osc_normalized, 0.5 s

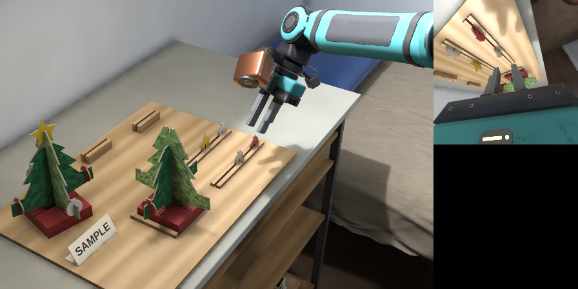R 555 -166 113, 23 49 -84, -91 42 -1, 24. Camera 134 877 842, 36 -73 -57, -89 -45 1

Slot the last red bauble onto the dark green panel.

[0.089, -0.452, -0.173, -0.005, 0.002, 0.440, 0.56]
